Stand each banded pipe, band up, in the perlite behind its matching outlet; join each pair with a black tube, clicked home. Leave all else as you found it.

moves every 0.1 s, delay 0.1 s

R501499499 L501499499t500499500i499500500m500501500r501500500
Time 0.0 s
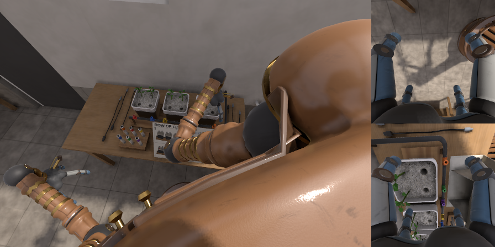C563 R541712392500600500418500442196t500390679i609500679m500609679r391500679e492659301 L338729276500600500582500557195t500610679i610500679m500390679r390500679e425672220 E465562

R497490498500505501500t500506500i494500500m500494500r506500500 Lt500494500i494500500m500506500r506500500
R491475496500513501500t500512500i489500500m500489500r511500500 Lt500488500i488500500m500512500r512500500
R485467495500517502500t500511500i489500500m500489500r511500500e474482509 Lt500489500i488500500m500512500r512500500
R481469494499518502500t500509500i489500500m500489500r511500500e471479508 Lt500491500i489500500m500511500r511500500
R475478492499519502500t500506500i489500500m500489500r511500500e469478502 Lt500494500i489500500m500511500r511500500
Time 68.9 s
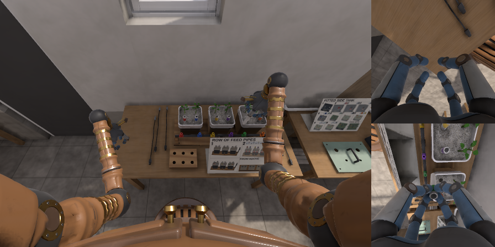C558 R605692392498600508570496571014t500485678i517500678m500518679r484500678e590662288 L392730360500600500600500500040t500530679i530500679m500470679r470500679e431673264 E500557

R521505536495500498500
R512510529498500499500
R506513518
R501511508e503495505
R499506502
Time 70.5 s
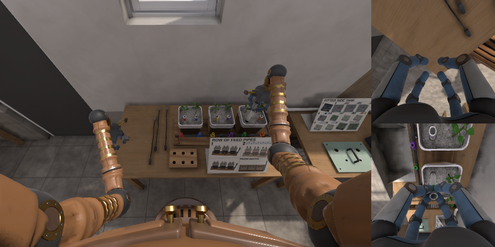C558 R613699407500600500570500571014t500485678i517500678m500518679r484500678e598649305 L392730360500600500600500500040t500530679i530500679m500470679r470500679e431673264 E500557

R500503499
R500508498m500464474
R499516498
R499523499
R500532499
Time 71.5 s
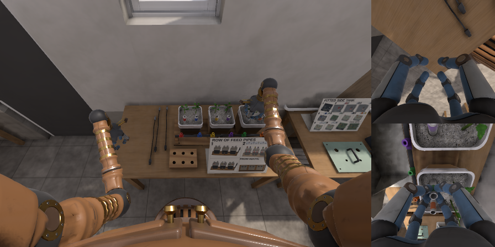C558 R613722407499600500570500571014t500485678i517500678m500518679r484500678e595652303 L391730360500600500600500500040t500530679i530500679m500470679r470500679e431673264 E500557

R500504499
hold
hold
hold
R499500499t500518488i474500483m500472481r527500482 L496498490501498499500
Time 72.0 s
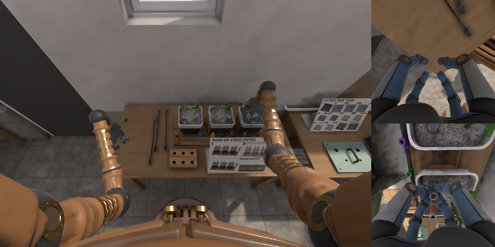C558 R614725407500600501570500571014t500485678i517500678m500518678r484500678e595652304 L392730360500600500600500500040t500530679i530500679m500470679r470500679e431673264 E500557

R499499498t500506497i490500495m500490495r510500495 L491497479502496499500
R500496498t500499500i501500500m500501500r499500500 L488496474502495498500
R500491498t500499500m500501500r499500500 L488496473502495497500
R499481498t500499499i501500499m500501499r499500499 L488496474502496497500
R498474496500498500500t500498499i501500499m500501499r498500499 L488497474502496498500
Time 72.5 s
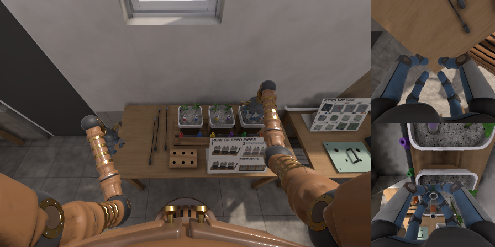C558 R613723407500600501570500571018t500483679i519500679m500520679r482500679e595652303 L387728350503600503600497507040t500530679i530500679m500470679r470500679e433675257 E500557

R496476492500493502500t500494499i505500499m500505499r494500499 L488497473502495498500
R494482488499489504500t500487500i512500500m500512500r487500500e507499497 L488497473503495498500
R492488484498485505500t500485501i515500501m500515501r485500501 L489497474503495499500
R491492482497483506500i511500501m500510501 L489496474502494500500
R490494482497482507500 L488496474502494501500
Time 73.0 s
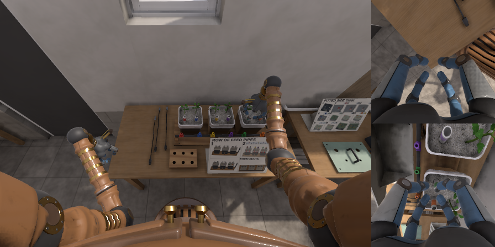C558 R611713402495600500558503581040t500470678i529500678m500530678r471500678e597654300 L381727336506599509599493515040t500530679i530500679m500470679r470500679e437676247 E500557

R491494483498482507500 L487497475502494501500
R490494482499482508500 L486496476502494501500
R490494482500482508500 L485496476503495501500
R490494481502483508500 L484496477503495501500
R490494481503483508500 L483496477502494501500
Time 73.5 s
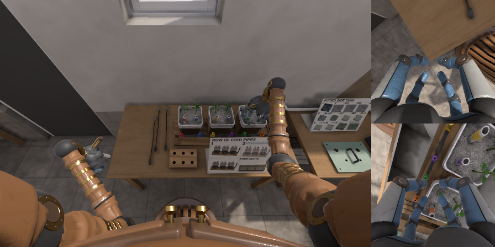C558 R605710393483598494526510596050t500465679i535500679m500535679r465500679e598656295 L374724324503599514596493526040t500530679i530500679m500470679r470500679e441676239 E500557

R490494481503483507500 L483495477502494501500
R490494480503483507500 L483495478502495501500
R490494479503483506500 L482496478502495500500
R489495479503482506500e503504488 L480496479502495499500
R490494479502482505500e515500488 L478495482502495498500
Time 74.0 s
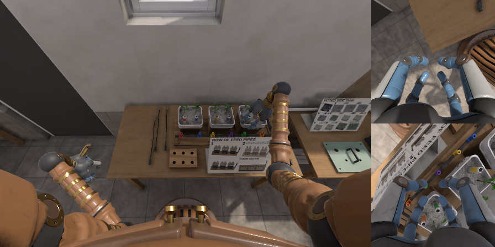C558 R599707382473596493493505600050t500465679i535500679m500535679r465500679e597661287 L364722312500598518593493535040t500530679i530500679m500470679r470500679e443676235 E500557

R490494478500481504500e526495488 L476494485501495498500
R490494478499481504500e533490490 L476494487501496497500
R491495479498481505500e534486493 L475494488502496497500
R492498481497481505500e530485498 L477497489502496497500
R493502484496482504500e525485503 L480500490501496497500
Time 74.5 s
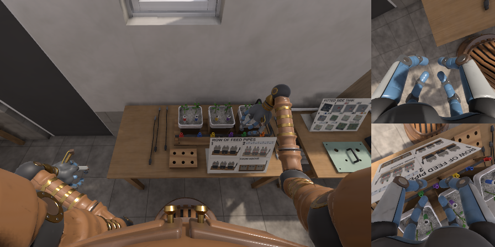C558 R594704371470594484458502591050t500465679i535500679m500535679r465500679e609658280 L352719304503597522590487543040t500530679i530500679m500470679r470500679e438676241 E500557

R495508490497483504500e522484508 L485507493501496497500
R498512495498485505500e519484510 L492513496501496498500
R501510498498490504500e515487509 L497511498501497499500
R501506499499494502500e510491507 L500506498501498500500
Re505495504 L500503499
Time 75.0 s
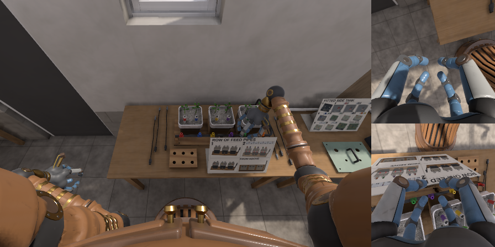C558 R592708366470591471433502575050t500465679i535500679m500535679r465500679e620651282 L346723302507597525586482548040t500530679i530500679m500470679r470500679e434676244 E500557

hold
R500499499
hold
hold
hold
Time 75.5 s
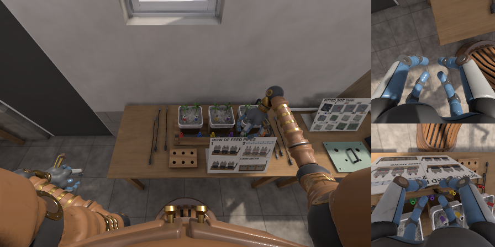C558 R592709366470590470432501573050t500465679i535500679m500535679r465500679e621650283 L345724302506597525585482549040t500530679i530500679m500470679r470500679e435676243 E500557

hold
L499500499
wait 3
R500504496t500505500i495500500m500495500r506500500e502499498
R500510492e504499494
R500515488t500505500i495500500m500495500r506500500e507499491
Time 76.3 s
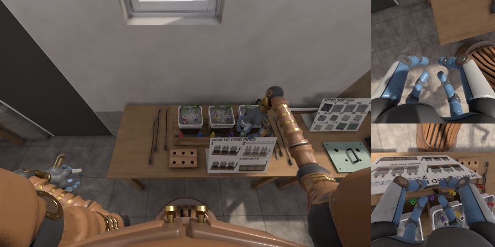C558 R592710366470590470432501573048t500466679i534500679m500534679r466500679e621650282 L345724302506597525585482549040t500530679i530500679m500470679r470500679e435676244 E500557

R501519485t500505500i495500500m500494500r506500500e509498489
R501521484t500505500i495500500m500494500r506500500e510497488
R501520485t500505500i495500500m500494500r506500500e510497490
R500514489t500505500i494500500m500494500r506500500e508496493 L500500499
R500508493t500505500i494500500m500494500r506500500e506496497
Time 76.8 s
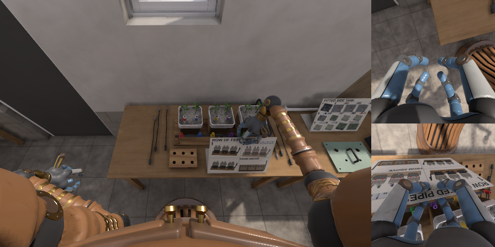C558 R592720359470590470432501573031t500475679i526500679m500525679r475500679e626649276 L345724302506597525585482549040t500530679i530500679m500470679r470500679e435676244 E500557

R500503496t500505500i494500500m500494500r506500500e503497500
Rt500506499i494500499m500494499r507500499
R500499499t500505499i494500499m500494499r507500499
Rt500505500i494500500m500496499r506500499
Rt500504500m500499499r506500499
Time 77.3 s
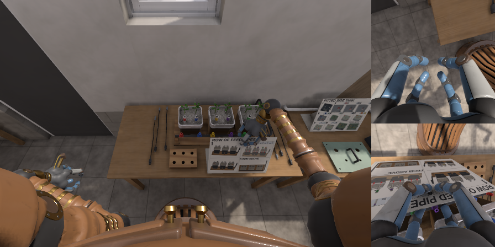C558 R592723357470590470432501573015t500483678i518500679m500518679r484500679e628648275 L345724302506597525585482549040t500530679i530500679m500470679r470500679e435676244 E500557

Rt500504500i495500500r501500499
Rt500499500i494500500
Ri494500500
Rt500506497i493500496m500493497r508499496
Rt500517491i478500484m501478487r524499486
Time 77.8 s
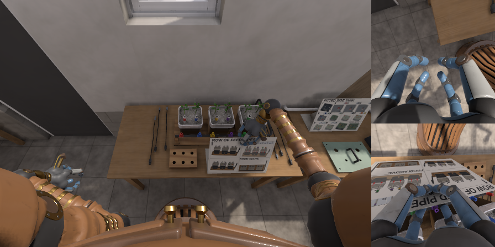C558 R592723357470590470432501573013t500485679i512500680m499517679r485501679e627648275 L345724302506597525585482549040t500530679i530500679m500470679r470500679e435676244 E500557

Rt500526483i466501471m501465475r537499473
Rt500526481i462500468m502464472r539499469
Rt500525482i463500469
Rr537498470
Ri464500470
Rm503466473
R500498498
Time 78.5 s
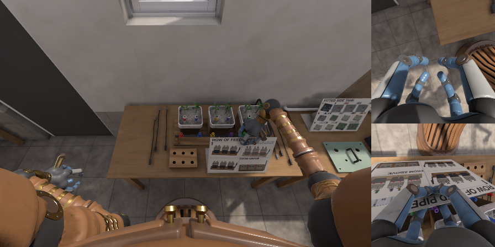C558 R592723357470590469432502573003t500490677i510500678m498513677r489502678e627648275 L345724302506597525585482549040t500530679i530500679m500470679r470500679e435676244 E500557

R500495491
R500491483e509498485
R500489479e517492483
R500488479e520488485
R498486480i465499471m503467474r537497470e520486488
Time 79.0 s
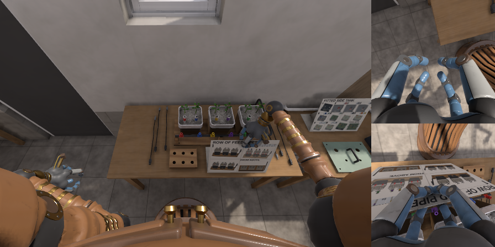C558 R592720350470591470432501573003t500490677i510500678m499512676r489502677e631647269 L345724302506597525585482549040t500530679i530500679m500470679r470500679e435676244 E500557

R497481483e521483491
R495476486e520481495
R493472489e516484498
R491470490e518480502
R491471491m503468475e517480503
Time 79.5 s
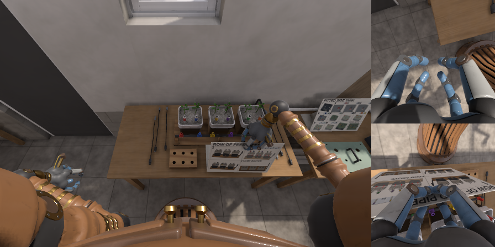C558 R589708343470591471432501573003t500490677i510500678m499512676r489501677e641639264 L345724302506597525585482549040t500530679i530500679m500470679r470500679e434676244 E500557

R494477493e510487502
R496485495e504495501
R498492497
hold
hold
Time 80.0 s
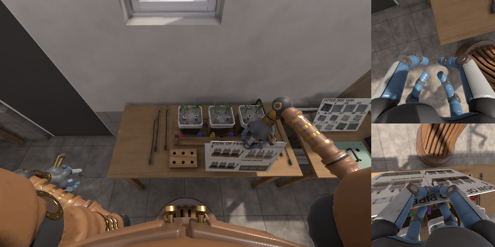C558 R587700340470591470432501573003t500490677i510500678m499512676r489502677e647633264 L345724302506597525585482549040t500530679i530500679m500470679r470500679e435676244 E500557

hold
R478498499
R457498498m504468476r537496471
R448498497500501500500
R449497497
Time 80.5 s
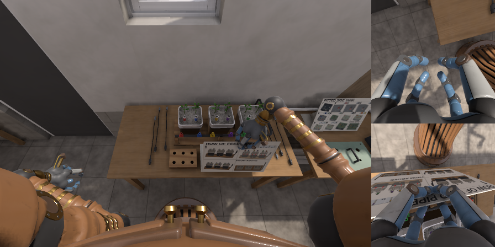C558 R575700340470591470432501573003t500490677i510500678m499512676r489501677e644636266 L345724302506597525585482549040t500530679i530500679m500470679r470500679e434676244 E500557

R449498496
R449498497500501500500t501525481m504469476e482511519
R449498497e482510520
R450497497500501501500
R450498497
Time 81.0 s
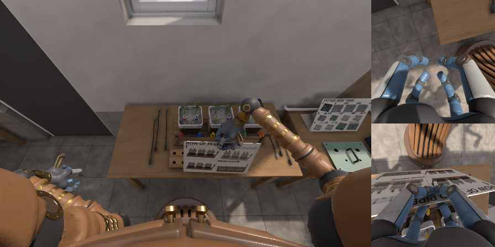C558 R548699338470591470433502574003t500490677i510500678m499512676r489501677e634642276 L345724302506597525585482549040t500530679i530500679m500470679r470500679e435676244 E500557

R450497496501501501500
R450498496
R451498497500501500500
R451498497500502500500
R450497497
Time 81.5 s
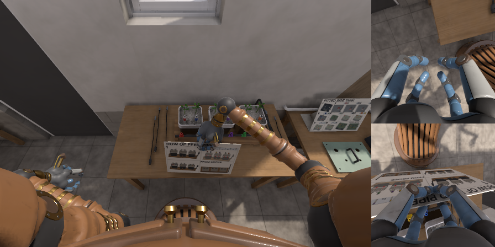C558 R521699337469591471434502575003t500490677i510500678m499512676r489501677e620649287 L345724302506597525585482549040t500530679i530500679m500470679r470500679e435676244 E500557

R450497497e471506522
R450498497501502501500t501526481i465500472m504469477r536495471e470504521
R451499499501504501500e469505518
R452499502501507501500e468506515
R452500505500511501500e468506512
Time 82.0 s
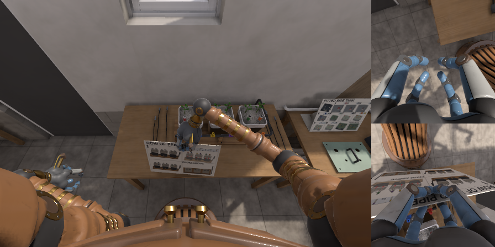C558 R493698336468591472438502578003t500490677i510500678m499512676r489501677e603652298 L345724302506597525585482549040t500530679i530500679m500470679r470500679e435676243 E500557

R453501507501513501500e468506510
R453501508501515501500e469505508
R453501508501516501500e468504508
R453501509501516501500e468502509
R453501509502516501500t501526481m505470478r536494471e468501509
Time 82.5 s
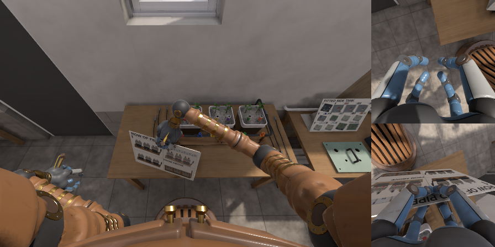C558 R466700341463591481460503591003t500490677i510500678m499512676r489501677e585654305 L346724302506597525585482549040t500530679i530500679m500470679r470500679e435676243 E500557

R453501509502516501500e468499509
R453501509501516502500e467497510
R453500510501516502500e466496510
R453500510502516501500t501526480e464494510
R454501510502516501500e464493510
